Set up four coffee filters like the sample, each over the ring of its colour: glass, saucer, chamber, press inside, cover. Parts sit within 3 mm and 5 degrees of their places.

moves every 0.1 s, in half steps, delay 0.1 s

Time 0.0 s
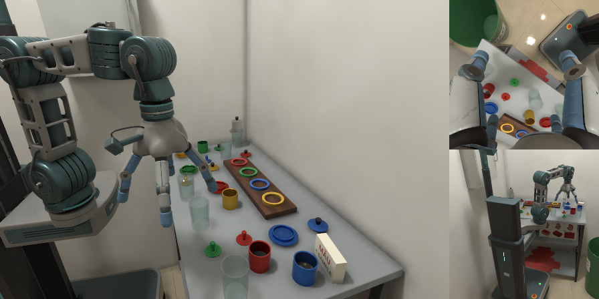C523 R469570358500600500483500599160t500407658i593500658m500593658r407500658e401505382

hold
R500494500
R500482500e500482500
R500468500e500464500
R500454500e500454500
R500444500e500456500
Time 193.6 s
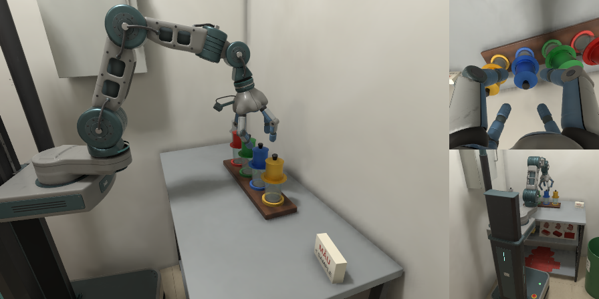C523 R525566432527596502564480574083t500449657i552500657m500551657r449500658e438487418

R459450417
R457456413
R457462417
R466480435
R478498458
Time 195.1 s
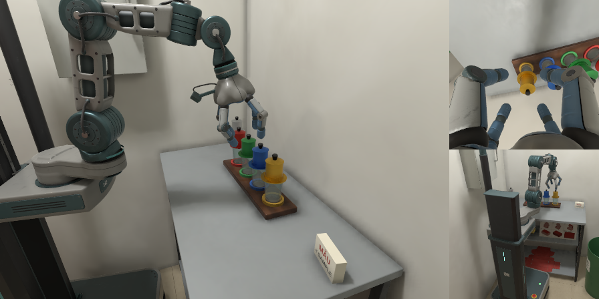C523 R514556409527596502564480574083t500449657i552500657m500551657r449500658e425483407

done
